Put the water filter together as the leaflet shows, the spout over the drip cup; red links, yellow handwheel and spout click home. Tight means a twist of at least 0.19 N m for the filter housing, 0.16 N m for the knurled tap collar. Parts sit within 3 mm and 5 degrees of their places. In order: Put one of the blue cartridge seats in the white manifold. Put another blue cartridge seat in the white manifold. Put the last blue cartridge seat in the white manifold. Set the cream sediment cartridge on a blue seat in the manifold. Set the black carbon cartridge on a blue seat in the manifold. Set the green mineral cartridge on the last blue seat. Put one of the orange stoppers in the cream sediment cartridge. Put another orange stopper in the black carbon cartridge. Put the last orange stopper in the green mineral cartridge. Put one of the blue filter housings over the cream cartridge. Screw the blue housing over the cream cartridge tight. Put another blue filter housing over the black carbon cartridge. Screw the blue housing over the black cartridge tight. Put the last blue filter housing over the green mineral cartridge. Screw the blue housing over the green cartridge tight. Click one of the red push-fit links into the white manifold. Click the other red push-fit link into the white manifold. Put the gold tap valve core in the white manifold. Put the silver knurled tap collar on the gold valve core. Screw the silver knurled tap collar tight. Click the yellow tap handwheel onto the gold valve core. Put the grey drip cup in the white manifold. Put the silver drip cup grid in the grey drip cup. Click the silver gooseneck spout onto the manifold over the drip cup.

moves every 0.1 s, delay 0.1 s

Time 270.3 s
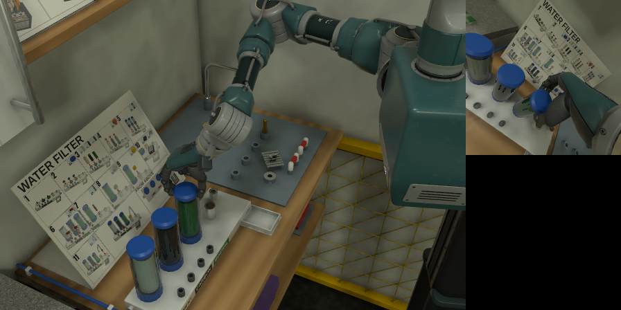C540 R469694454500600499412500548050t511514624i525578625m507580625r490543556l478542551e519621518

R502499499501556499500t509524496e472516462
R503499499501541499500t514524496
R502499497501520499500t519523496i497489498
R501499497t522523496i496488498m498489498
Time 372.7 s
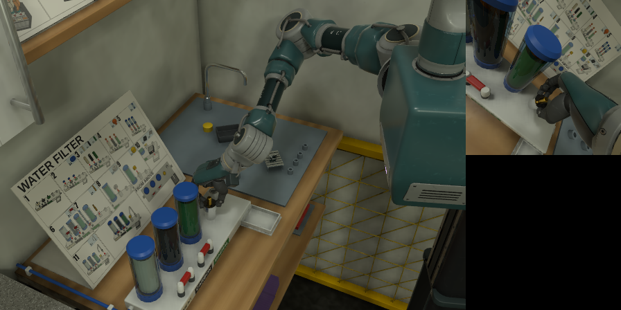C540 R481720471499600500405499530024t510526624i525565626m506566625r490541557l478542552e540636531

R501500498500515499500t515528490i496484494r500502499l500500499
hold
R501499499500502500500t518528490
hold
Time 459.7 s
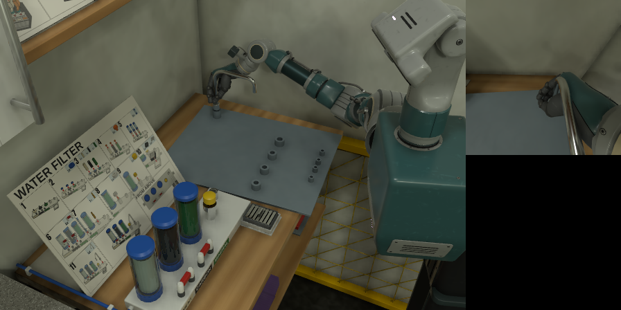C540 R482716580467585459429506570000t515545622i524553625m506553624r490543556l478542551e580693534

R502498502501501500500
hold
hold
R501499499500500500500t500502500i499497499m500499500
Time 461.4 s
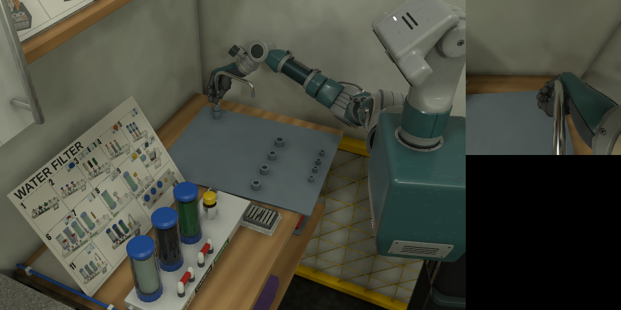C540 R482716582467585459430506571005t515538624i524557625m506558625r490541562l479539556e579693534

Rt500482500i500517500m500517500r500500502l500500502
Rt500485500i499514500m500513500r500500502
Rm500508500r500500502l500500502
Rr500500502
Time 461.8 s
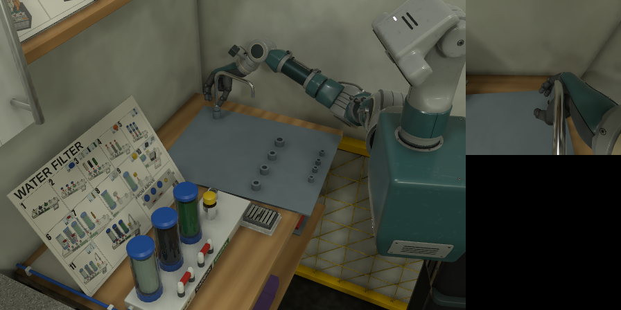C540 R482716582467585459430506571040t515520624i524574625m506574625r490541564l478539558e579693534

Rt500499500r500499501
Rr500499501
R501499499l501500500
hold
R501499500
hold
R501499500
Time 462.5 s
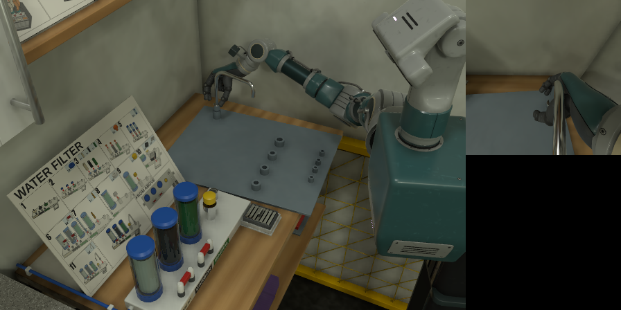C540 R482716582467585459430506571044t515517624i523576625m506576625r490540566l479539559e579692534

R501499501
R500499502
R500499503
R500499503
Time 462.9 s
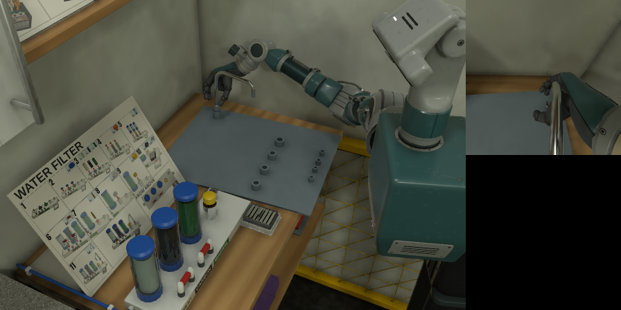C540 R482716583467585459430506571044t515517624i523576625m506576625r490540566l479539559e578692535

R500499504
R503499505503500498500
R506500507506502496500
R508500507508503495500
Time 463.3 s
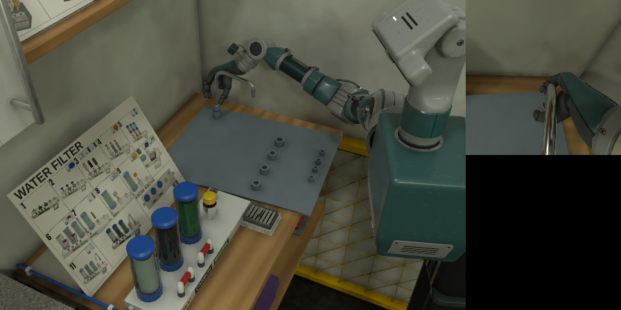C540 R483717586469588463430506572044t515517624i523576625m506576625r490540566l479539559e578690535

R509500507508502494500
R508500508509502493500
R508501510509503493500
R507501511509504493500
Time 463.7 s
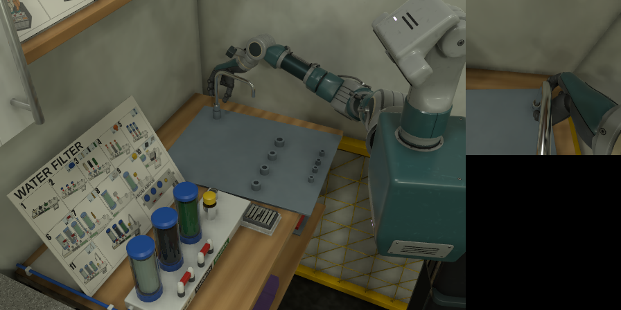C540 R485717590475593474433503574044t515517624i523576625m506576625r490540566l479539559e579689536

R507501512510504492500
R505500511509503493500
R504500508507502494500
R503500504
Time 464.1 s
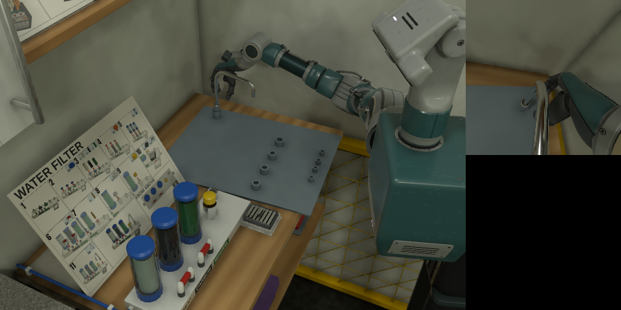C540 R488718597485598488437500578044t515517624i523576625m506576625r490540566l479539559e579685538

hold
R502499499501500500500
hold
hold
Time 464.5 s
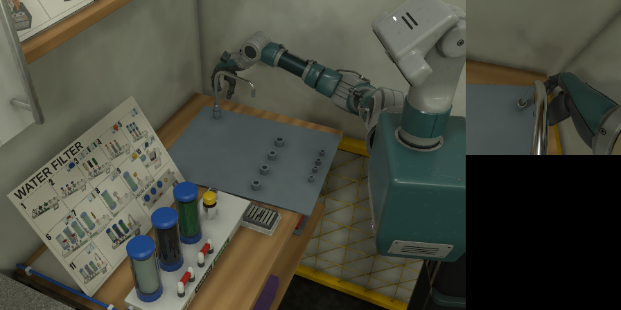C540 R489718597486599490437500578044t515517624i523576625m506576625r490540566l479539559e580685538

R498505495498501502500
R496511491496501505500
R495514489495501506500
R496511489495501507500
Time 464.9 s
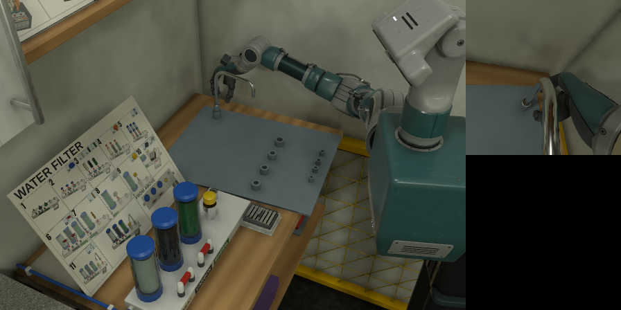C540 R487722595481597485438500579044t515517624i523576625m506576625r490540566l479539559e580688537

R496508487494501507500
R496506487495500506500
R497503490496500505500
R498501492497500504500
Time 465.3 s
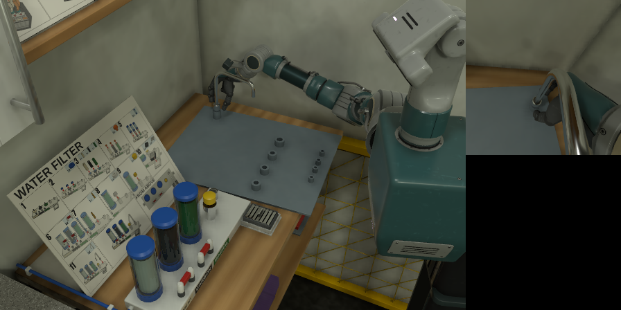C540 R484725590473594478439500579044t515517624i523576625m506576625r490540566l479539559e581693534

R499500495
hold
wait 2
Rt500505500i500495500m500495500
hold
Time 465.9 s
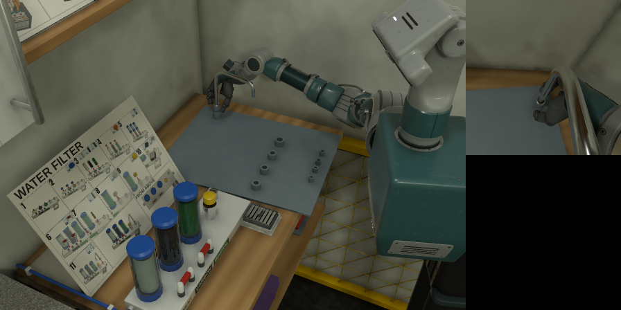C540 R484726589471593477439500579044t515517624i523576625m506576625r490540566l479539559e581693534

Ri500495500m500495500
Rt500504500i500495500m500495500
Ri500495500m500495500
Rt500504500i500495500m500495500
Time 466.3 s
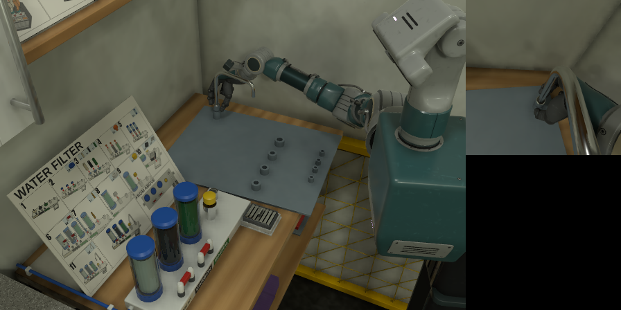C540 R484726589471593477439500579031t515523624i523568625m506569625r490540566l479539559e581693534

Rt500504500i500495500m500495500
Rt500504500i500495500m500495500
Rt500504500i500495500m500495500
Rt499504500i500495500m500495500
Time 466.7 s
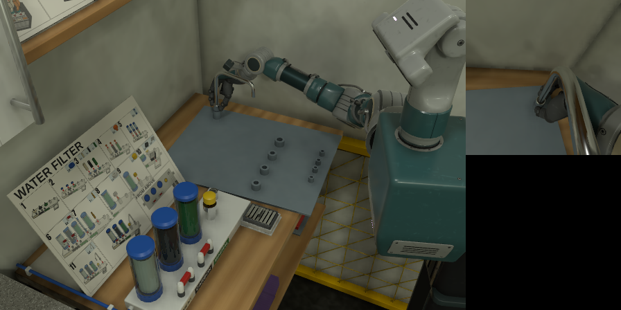C540 R484725589471593477439500579021t516527624i523563625m506563625r490540566l479539559e581693534

Rt499504500i500500499m500495500
Rt500502499i500498499m500499499
Rt501506498i499495498m500498498r500500499l500500499
Rt501508498i499494499m500497498r500500497l500500497
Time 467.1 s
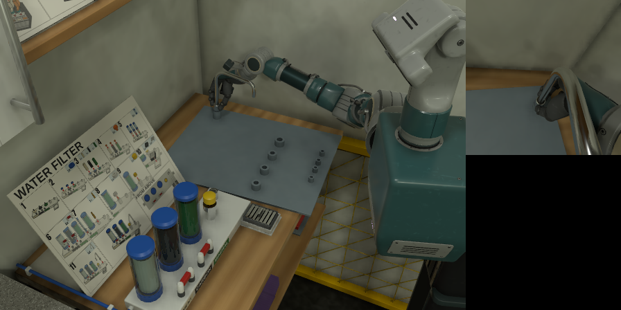C540 R484725589471593477439500579017t515530624i524562625m506561625r490540566l479539559e581693534

hold
Rr500500497l501500497
Rr500500497
Rr500500497l501501498
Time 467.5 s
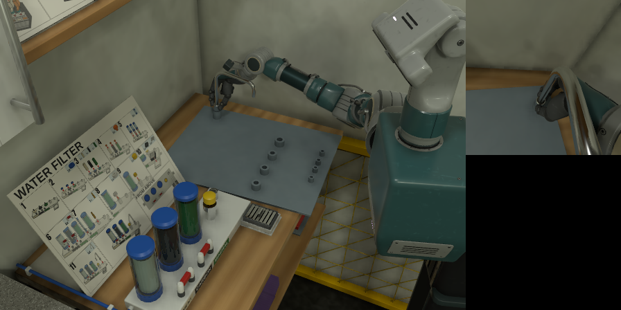C540 R484725589471593477439500579016t515530624i524561626m506561625r490540562l479539556e581693534

Rr500500497l500500498
R501497498
R501493498r500501497l500500498
R501490498
R501487498500500501500t501508498i499494498m500495498l500501498
